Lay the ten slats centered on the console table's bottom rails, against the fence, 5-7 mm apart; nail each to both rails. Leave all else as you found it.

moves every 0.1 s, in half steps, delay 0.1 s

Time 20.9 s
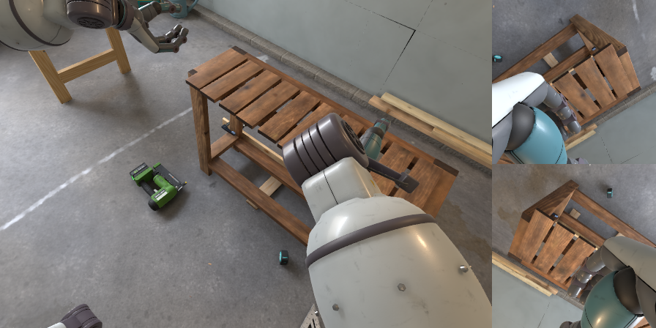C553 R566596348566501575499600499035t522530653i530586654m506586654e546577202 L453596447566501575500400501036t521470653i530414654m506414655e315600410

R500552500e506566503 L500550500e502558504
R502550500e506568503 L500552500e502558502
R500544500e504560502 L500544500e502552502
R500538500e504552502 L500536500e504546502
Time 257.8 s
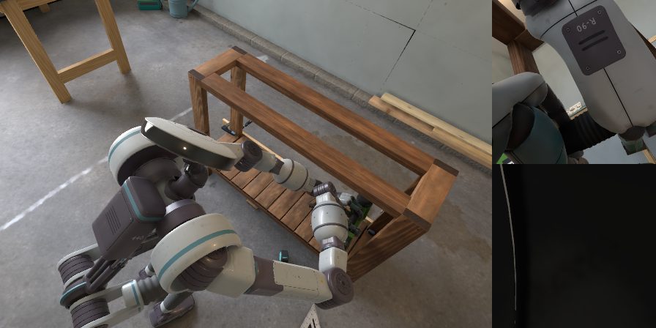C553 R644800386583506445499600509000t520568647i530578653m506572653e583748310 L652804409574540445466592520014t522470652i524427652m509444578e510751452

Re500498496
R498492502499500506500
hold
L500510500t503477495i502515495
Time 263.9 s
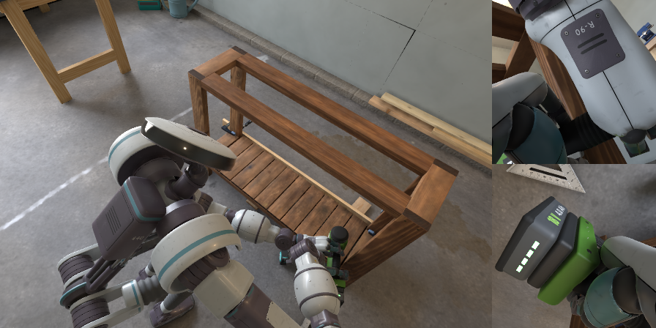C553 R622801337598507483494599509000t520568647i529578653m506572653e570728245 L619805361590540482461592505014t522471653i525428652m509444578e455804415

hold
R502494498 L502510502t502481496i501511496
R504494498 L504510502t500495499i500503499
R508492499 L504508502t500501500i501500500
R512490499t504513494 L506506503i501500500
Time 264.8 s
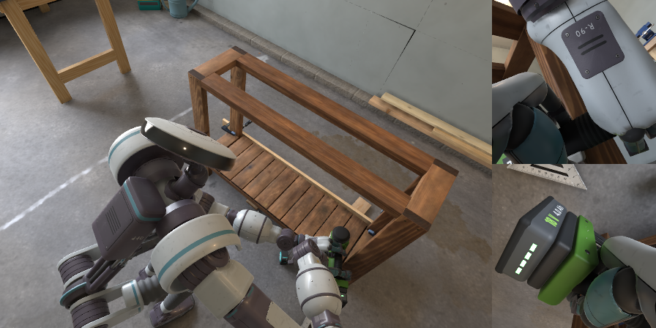C553 R624801337598507483494599509000t521568647i530578654m506572653e570728245 L621805361590539482461592505022t523477653i525426652m509444578e457803415

Li497485502
Lt499497500i498489502m500501513
Lt498496500m499499510
Lt499497500i500502500m499500510
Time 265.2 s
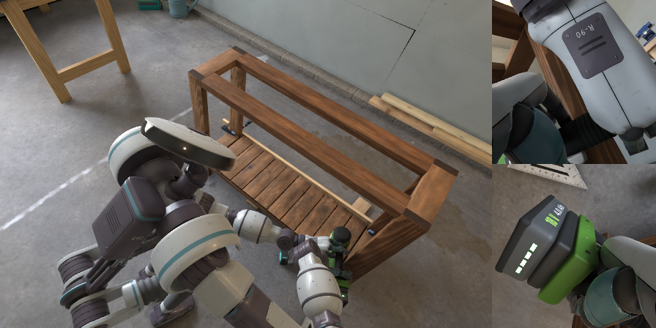C553 R625801337598507483494599509000t521568647i530578654m506572653e570728245 L622805361590539482461592505030t522479653i522411654m509446585e457803415

Li500505500m500500504
L500506504m500500502
Lt500498500i501504500
Lt500499500i501505500
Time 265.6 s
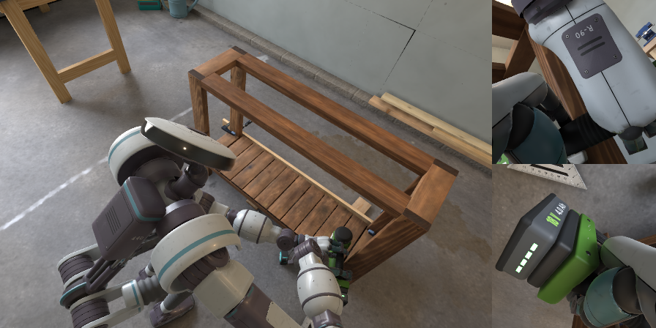C553 R625801337598508483494599509000t521568648i530578654m506571653e570728245 L622805361590539482461592505028t522479653i522414655m509446592e457803416

hold
Li500504500
Lt500490499i500507498m500499500
Lt501478496i502518494m500500497
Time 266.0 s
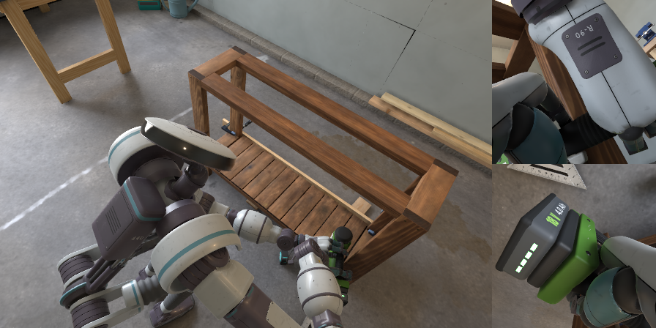C553 R625801337598508483494599509000t521568648i530578654m506571653e570728245 L622805361590539482461592505027t522479653i523418655m509446592e457803416

Lt502468492i504527490m500500496
Lt502472493i504526491m500500496
L498508502t502473493i504525491m500500496
Rt503513493 Lm500500496
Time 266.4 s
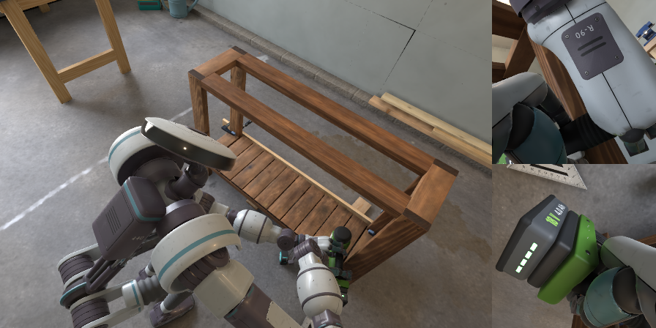C553 R625801337598508483494599509000t521568647i530578654m506571653e570728246 L622805361590539482461592505015t522471652i524424653m509446587e457803415

Li504523492m500500496
R500492500 Li504522492m500500496
hold
Li504521492m500500497
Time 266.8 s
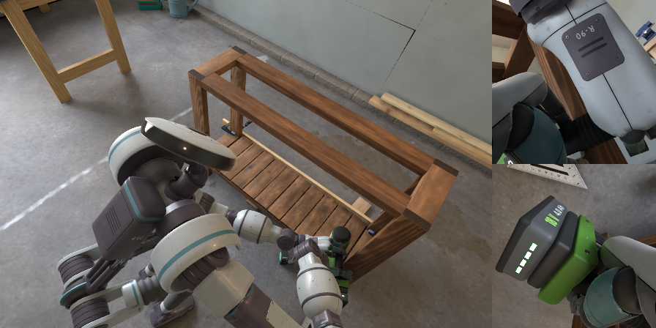C553 R625801337598507483494599509000t521568647i530578654m506571653e570728246 L622805361590540482460592505015t522471652i524427653m509445582e457803415

hold
L498506502e511490535
Le519486552
Le522482559
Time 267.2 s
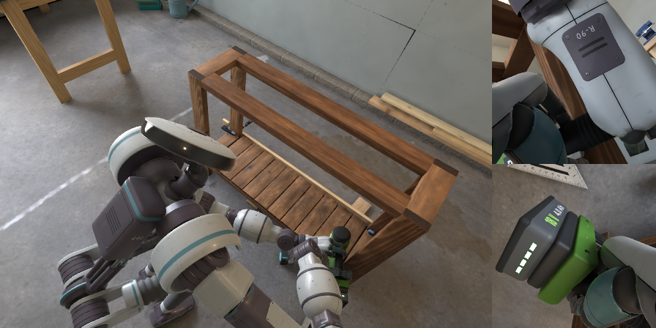C553 R625801337598507483495599509000t521568647i530578654m506571653e570728246 L622805361590540482460592505015t522471652i525427653m509444581e458803416

Le524480559
Le528476561
Le530474561
Le534470562
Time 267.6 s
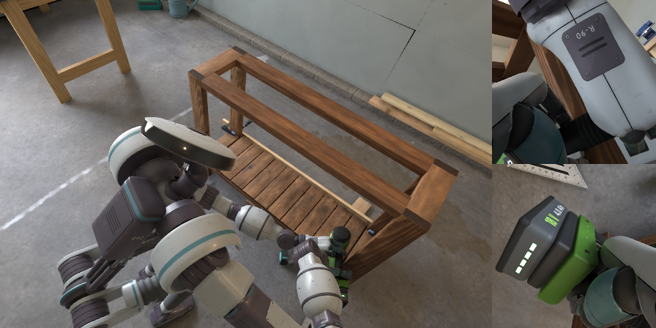C553 R625801337598507483495599509000t521568647i530578654m506571653e570728245 L622805361590540482460592505015t522471652i525427653m509444581e462800425

L496506502e536468562
Le538464560
Le541462556
Rt504513494 L498506502e543458553
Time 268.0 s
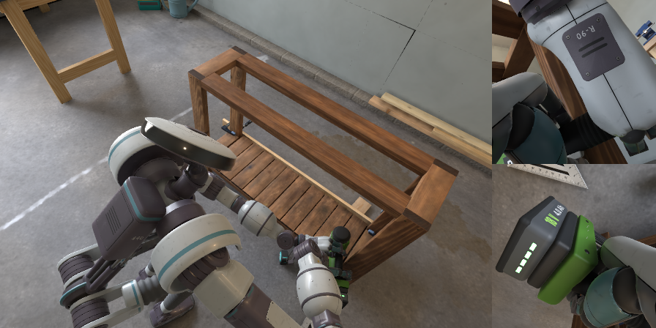C553 R625801337598507483495599509000t521568647i530578654m506571653e570728245 L622805361590540482460592505015t522470652i525427653m509444580e469794436

Lt503473492m500500498e543456549
Le536462540
R500490502 L498504504
R501484506 L499500508
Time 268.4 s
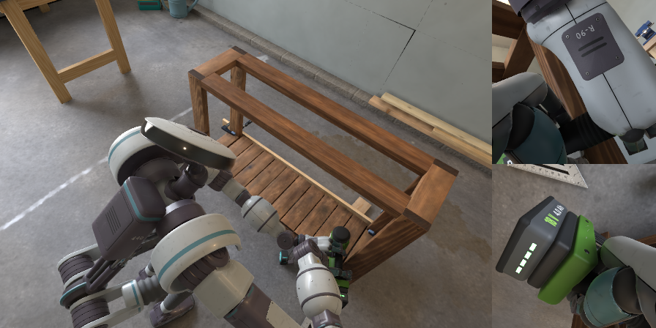C553 R625801337598506483495600509000t521568647i530579654m506572653e570728246 L622806361590540482460592505015t523470652i525427653m509443580e477786445

R505476513 L503490514
R508466519 L506478521
R508458523 L508466525e503484526
R499460530499494506500 L493462529498496498500e489494525
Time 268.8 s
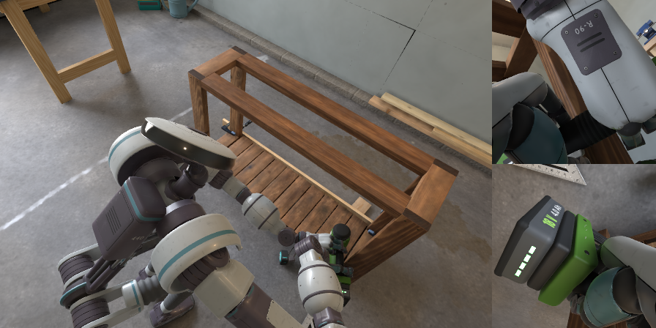C553 R626798339598506483495600508000t521568647i530579654m506572653e571728247 L623804364590540482460591505014t524470652i525427653m509443579e477785448

R482470542500480504500 L466470537500482498500e457518512
R465482551500468504500 L441474542500470498500t498472493i502518493e434536499
R460486554502466504500 L431470545500466498500e428540493
R468496541502472504500 L444480533502472498500e445532488
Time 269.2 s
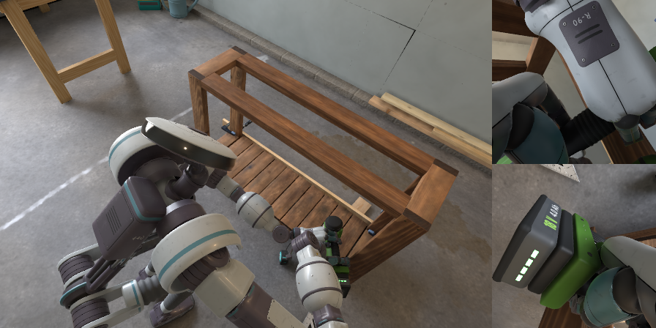C553 R622793350600507500493600506000t521569647i530578654m506572653e572727248 L615800374591541495459591498016t526473653i525429652m509444578e470788450

R481514510 L472502503e478520480
R492526483 L490518481t500470492i503516494e498512476
R496526478500498504500 L496518476e506508477
R496518481 L496514479e506506481
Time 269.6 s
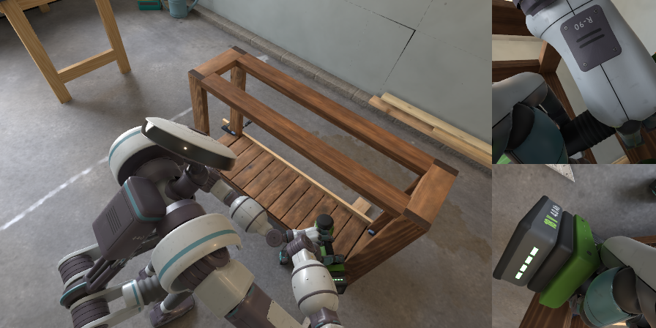C553 R619797351599507509492599507000t521569647i530578654m506572653e571727246 L610803374591540504460591494015t524472653i525429652m509444578e463793447

R496514483 L498514484e508504485
R497508488 L497512488500500500500e505504488
R499500494
hold
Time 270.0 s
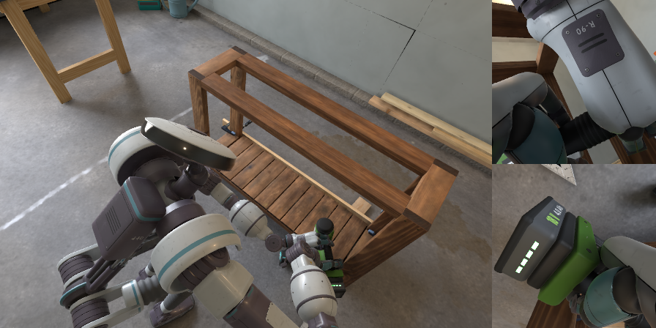C553 R618801349599507510492599507000t521569647i530579654m506572653e569727243 L609805371592540505460592495014t522471652i525428653m509443578e463794443

L500502502
hold
R500494500 L504508502t501484497i501510497
R504494500 Lt500499500i500501500
R508494503 L506508503t500501500i500501500
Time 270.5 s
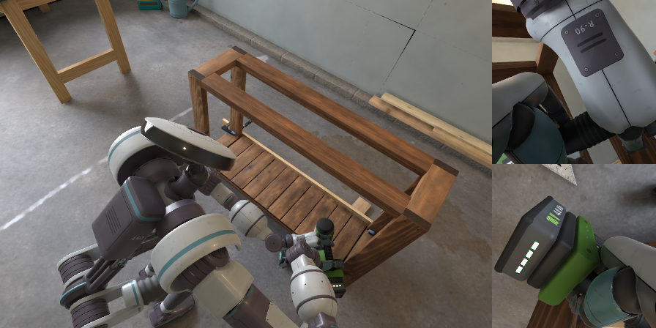C553 R618801349599507509492599508000t521569647i530579654m506572653e569727243 L610805371592540505460592495015t522470652i525428653m509443578e464794443

R514492503 L510508505t500501500i500501500
R516494502 L510508505t500499499i500501499
R516494502 L510508505i500501499
R512494503 L508508505t500501499i500498499
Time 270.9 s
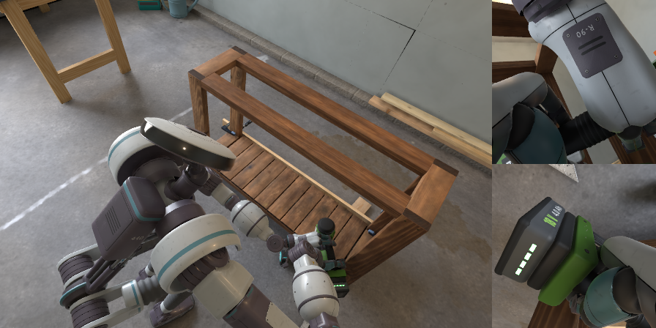C553 R621800349599507509492599507000t521568647i530579654m506572653e569727243 L611805371592540505460592495022t522476653i524424654m509443578e465794442

Lt500502500i499488500m500501503
Li498484501m500502507
Li498487501m500503513
Lt499500501i498496501m500502510
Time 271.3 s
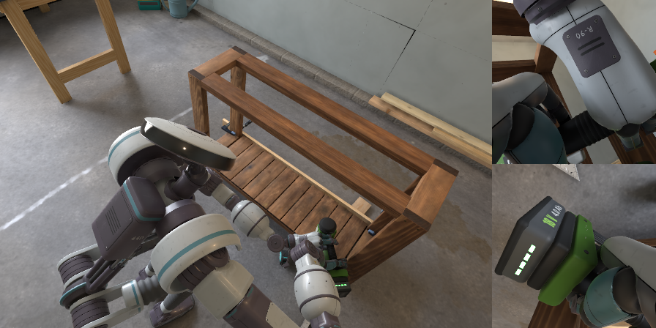C553 R623800349599508510492599507000t521568647i530578654m506572653e569726244 L612806371591540505460592495030t522478653i523411654m509444584e465794442

Lt499495501i499502501m500501509
Rt503513493 Lt500493500m500500504
Li501505500
R498496500 Lt500495500i501506500m500499500
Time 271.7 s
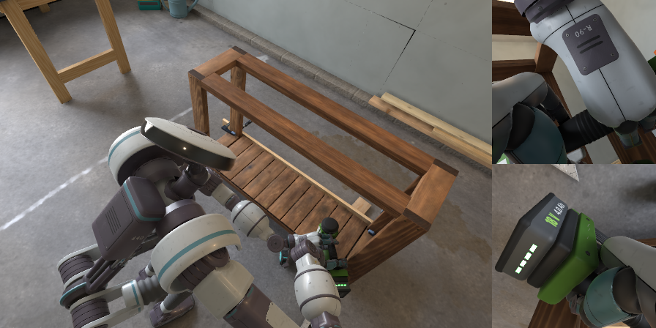C553 R623800349599508509491599507000t521568647i530578654m506571653e569726244 L612806371592540505460592495025t521474653i522411655m509446593e465794442

Li501505499
Lt501485497i502516496m500500498
Lt502474493i504526492m500500496
Lt502471491i504528491m500500496
R500496500 L502504502t502475492i504527491m500500496
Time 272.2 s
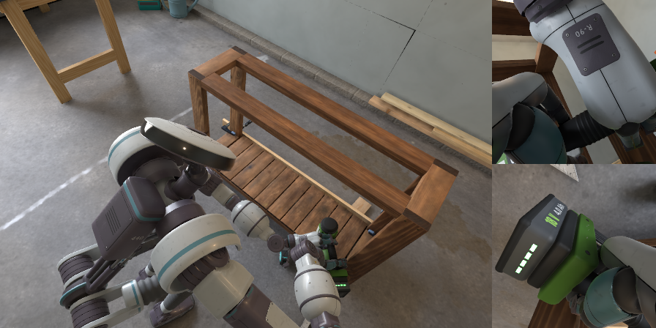C553 R623800349599508509491599507000t521568647i530578654m506571653e569726244 L612806372592540505460592494014t522466652i523418653m509446588e465794442

Li504526492m500500496
hold
Lm500500496
hold
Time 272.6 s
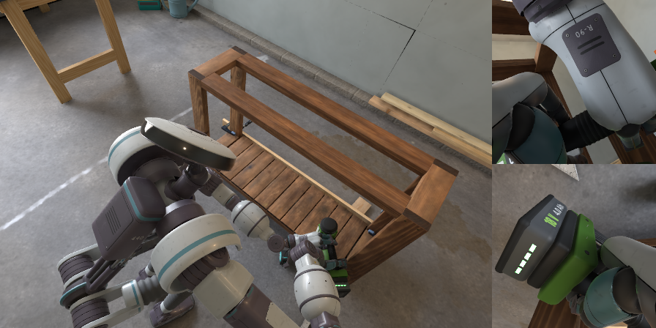C553 R623800349599508509492599507000t521568647i530578654m506571653e569727244 L612806372591540505460592494013t522466652i523420653m509445584e465794442

Lt502475492i504523492m500500497
Lm500500497
L500500504
R500490502
R499486508 L501496510
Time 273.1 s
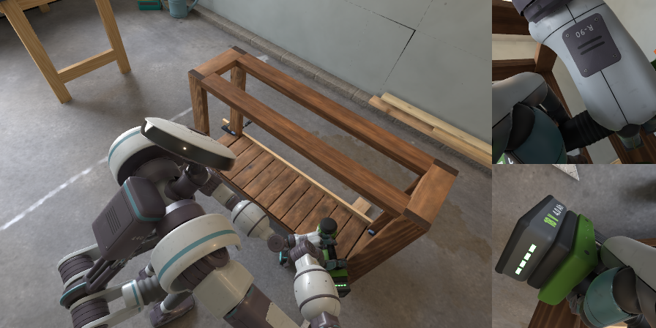C553 R623800349599507509492599507000t521568647i530578654m506571653e569727244 L612806372591540505460591495014t522466652i524421653m509444581e465794442

R501478514e509494511 L500486516
R502468520e513492515 L502474522
R502458524e513492513 L501462526
R490460537498494504500e513498515 L486460535500496498500
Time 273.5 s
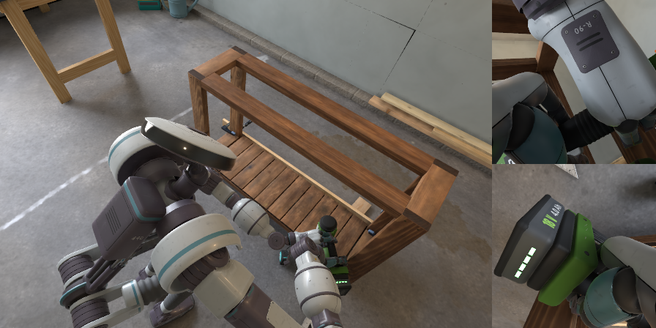C553 R623798351599507509492599507000t521568647i530578654m506572653e571726246 L613805374591541505460591494013t524466652i524422653m509444580e465793444

R466472555498482504500e512504519 L457468550500484498500i503519494m500500499e458508522
R447482571500474502500e512510523 L428466559500474498500e438516516
R438488576502472502500e511514527 L419470564502470498500e429520509
R450498557500476502500e508512519 L437484548502476498500i503519493e446518499
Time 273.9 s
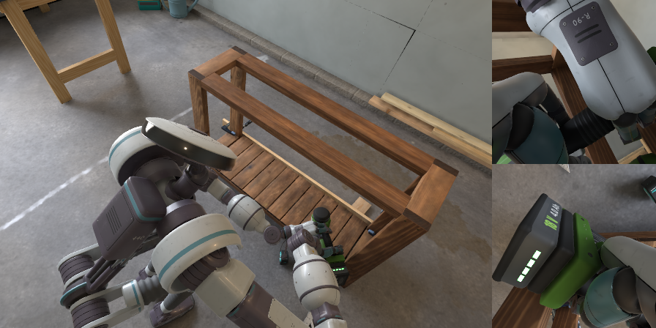C553 R618793361598508518491599505000t521568647i530578654m506572653e573728250 L607800383590541512460591490015t526469653i524425652m509444579e456794448

R474516517500486504500e498506502 L469506511502486498500e479512486
R495526485e489502487 L494518483
R503524474e489496485 L503516474
R502518478e493494487 L502512478
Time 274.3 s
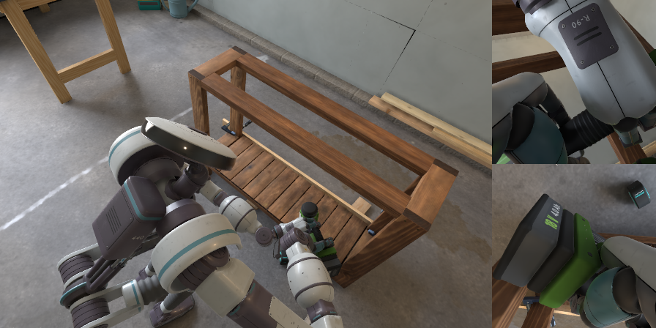C553 R610795371595508531490599505000t521568647i530578654m506572653e573730251 L596802391588541525462591485015t524470652i524426652m509444579e450797447

R500514482e495494491 L502514482
R499508488e498494496 L501512488
Re500496498
R500494498 L498502500
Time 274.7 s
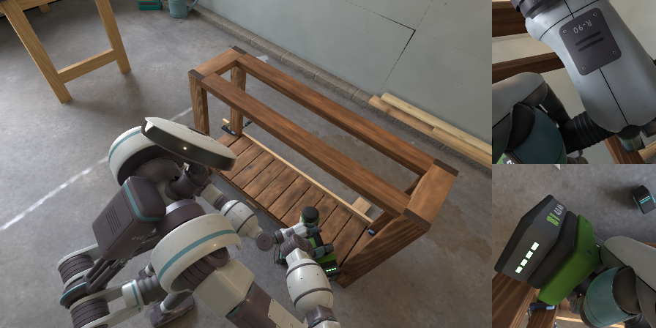C553 R611800366595508531490599506000t521568647i530578654m506572653e571730248 L597805386588540525463592486014t522469652i524426652m509444579e451798443

Lt504473492
hold
L502508502t502485497i502511497
R502492500 Lt500499500i500501500
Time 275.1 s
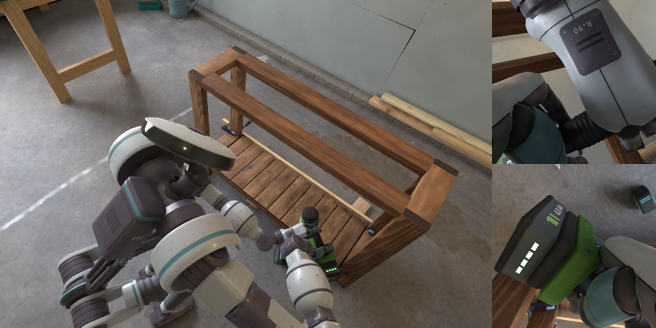C553 R611800366595507531490599506000t521568647i530579654m506572653e571730248 L597806386588540526462592486013t522468652i524425652m509444579e451798443

R506492503 L504506504t500501500i500501500
R510492505 L503506506t500501500i500500499
R510494505 L505508507t500499499i500501499
R510494505 L503508506t500498499i500501499
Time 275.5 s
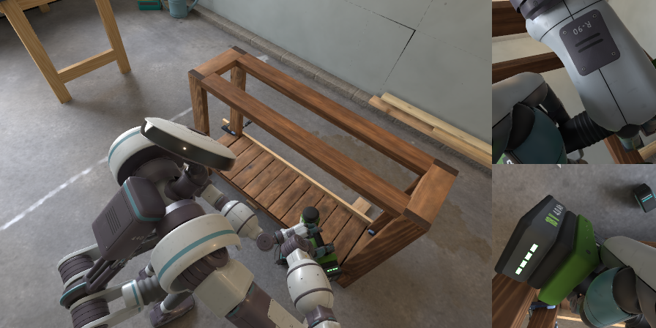C553 R612800366595507531491599506000t521568647i530579654m506572653e571730249 L598806386588540526463592486019t522472653i524423653m509444579e452798443

R508496505 L501508506t500501499i500498500
Lt500501500i499492501m500501503
Lt499501501i498489502m500504508
Li498489502m500505511
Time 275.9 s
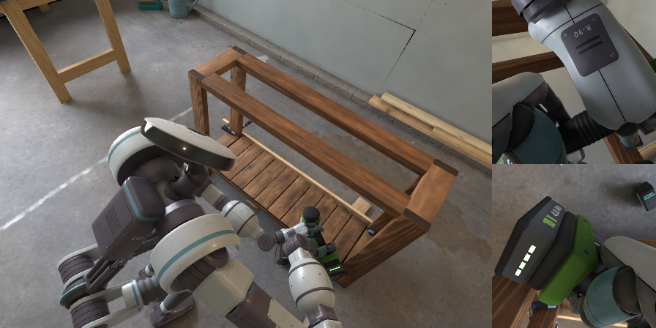C553 R614800367595508531490599506000t521568647i530579654m506572653e572730249 L599806387588540526462592486025t522476652i523418653m509443580e452798443

L502504504i499494501m500501512
Lt500496500i501503500
L502502504t500493500i501506500m500498503
Li500501500
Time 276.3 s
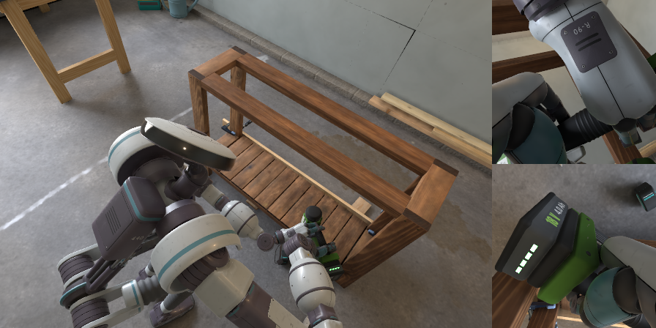C553 R614800367595508531489599505000t521568647i530578654m506571653e572730249 L599807387588540526462592486027t521475653i522409655m509447593e452798443

Lt500496500
Lt500492499i501512498m500499499
Lt501481495i503524494m500500497
Lt503471491i505533490m500500496
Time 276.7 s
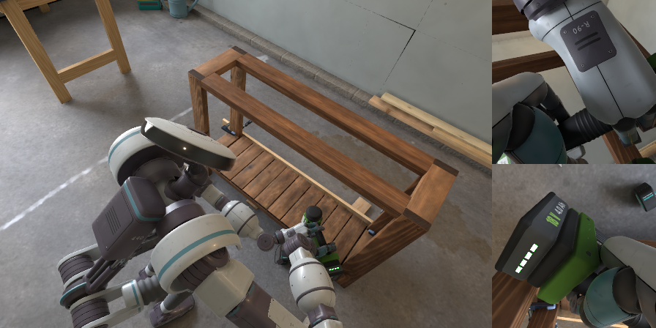C553 R614800367595509531489599505000t521568647i530578654m506571653e572730249 L599807387588540526463592486022t521471653i522410655m509446592e452798443

Li505530491m500500496
Lt502476493i504527492m500500496
L500504502m500500496
Lt502476492m500500496
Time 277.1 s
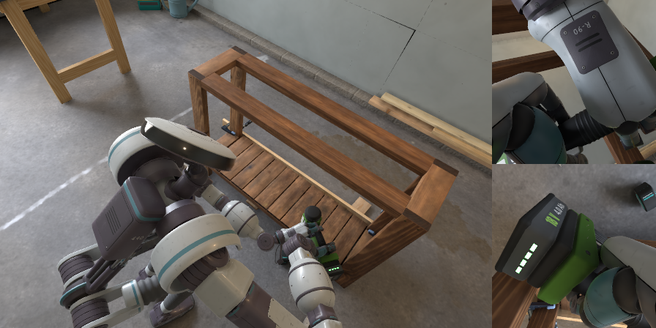C553 R614801367595508531490599506000t521568647i530578654m506571653e572730249 L599806387588540526462592486013t522465652i523418653m509445585e452798443

R500492500496500502500 Lm500500496
hold
Li504524493m500500497
L500504502
hold
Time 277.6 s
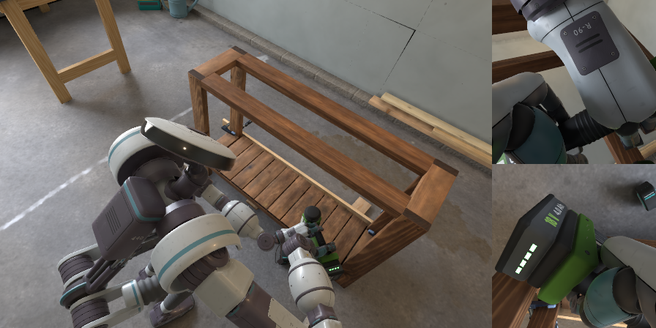C553 R614800368595507531491599506000t521568647i530579654m506571653e572730249 L599806387588540526462592486013t522465652i523419653m509444582e452798443

R500492502 L500500504t502475492m500501497
R497486508 L499494510
R497476514 L496484516
R496468520e513492515 L496472522
R496460524e514492518 L495460526
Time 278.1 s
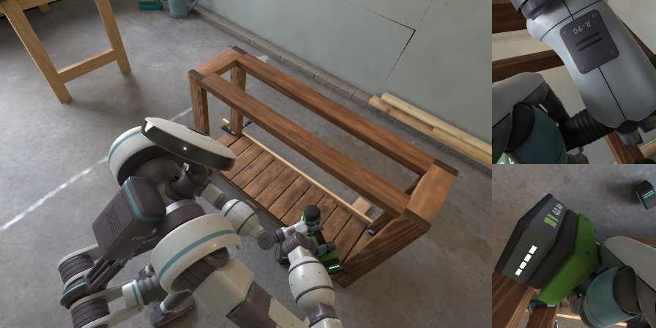C553 R614799369595507531491599505000t521568647i530578654m506571653e572731250 L599805389588541526462591485013t523465652i523421653m508444579e451798444

R484462537498494504500e516496526 L482460536500496498500
R462472556498486504500i499482494e517506532 L455466550500486498500i503518494
R442484573500478504500e516518540 L430468559502480498500e444504520
R436490580500474502500e515524546 L421474564502476498500e438504518
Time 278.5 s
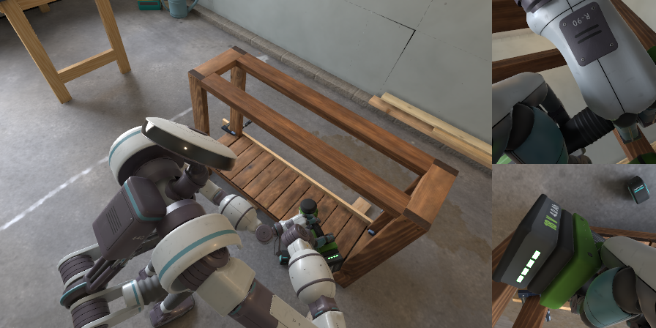C553 R610793378593508536490599504000t521568647i530578654m506572653e575731255 L594800397586541530463591483014t526469653i524424653m509445578e446797448

R450498561500478502500e511518535 L439486548502480498500i503519493e453506505
R476514520e501510510 L473506513502488498500e483508488
R499526486e495502489 L498518484e506508479
R507526475e491496485 L507518475
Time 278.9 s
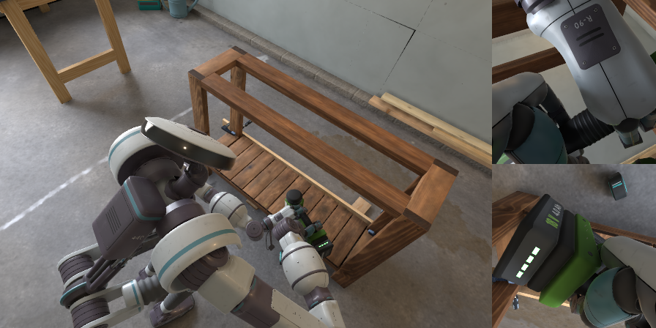C553 R599793391587508549489599504000t521568647i530578654m506571653e577735262 L582800408582541541465591479014t523469653i524424653m509445578e436799450

R504518478e493494485 L506512479
R502512482e495494489 L504512482
R503508488e499494494 L503510488
R501500494e500496498 L501506494
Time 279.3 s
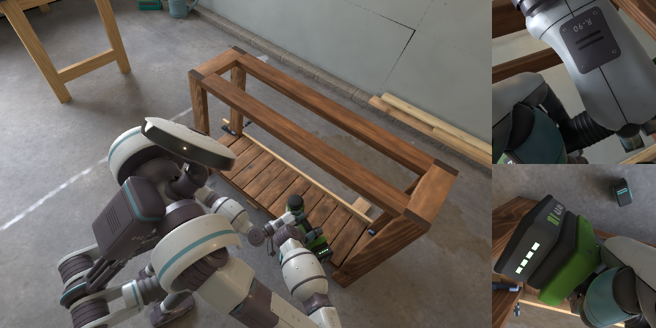C553 R601800386587507549489599504000t521568647i530578654m506571653e575735258 L584805403582540542466592479013t522468652i524425653m509445578e439800446

Re502496502
hold
Lt504472492
R500494500 L502506502t502485497i502511497
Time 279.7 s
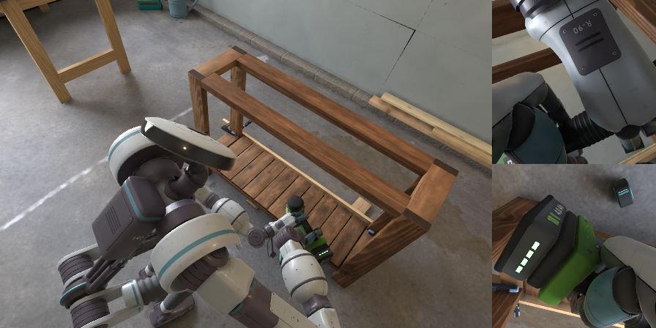C553 R601800385587507549490599505000t521568647i530578654m506571653e574735257 L584806402582540542466592479013t521468652i524424653m509444578e439800445

R504494500 L504506504t500499500i500501500
R506492503 L504506504t500501500i500501500
R509492507 L505506507t500501500i500500499
R509492509 L507506509i500501499
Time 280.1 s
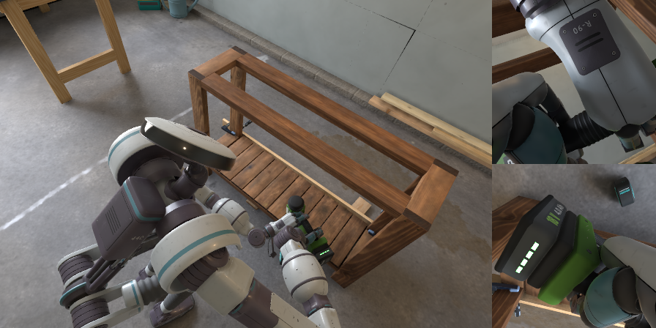C553 R602800386587507549490599505000t521568647i530579654m506571653e574736258 L585806402582540542466592479019t521472653i524422653m508444578e439800445

R509492509 L507508509t500498499i500501499
R507494507 L503508508t500501499i500498500
R504494504 Lt500502499i499492501m500501503
Li498489502m500504508
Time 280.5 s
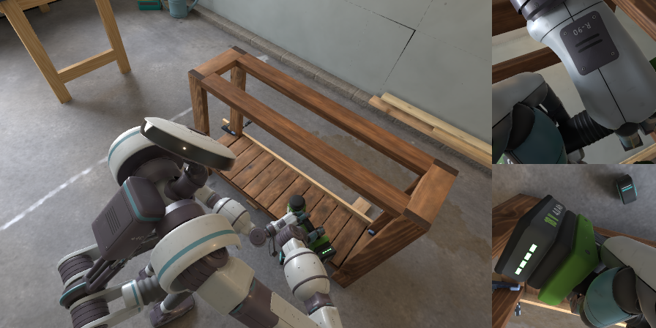C553 R604800387587507549489599504000t521568647i530579654m506571653e575735259 L586806403581540542466592480023t522475653i523419653m508444579e440800445

Lt499500500i498489501m500505511
R498496500496500502500 Li499496501m500501512
Lt500497501i501504500m500498508
L502502504t500495501i500505500m500498504
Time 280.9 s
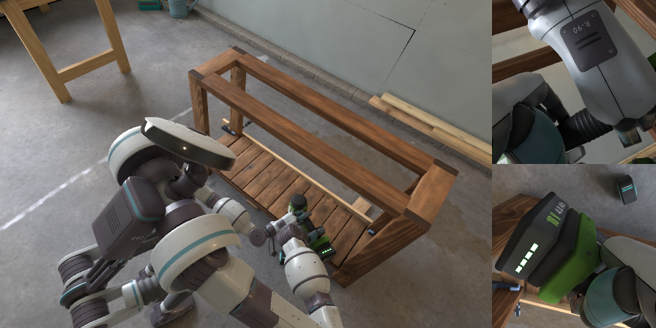C553 R604800387587508549489599503000t521568647i530578654m506571653e575735259 L586807404581540542466592479027t521476653i522408655m508448591e440800445

Li500501500m500498501
Lt500496500
Li501505499
R498494500 Lt501486497i502517497m500500498
Lt502475493i504528493m500500496
Lt503472491i505530491m500500496
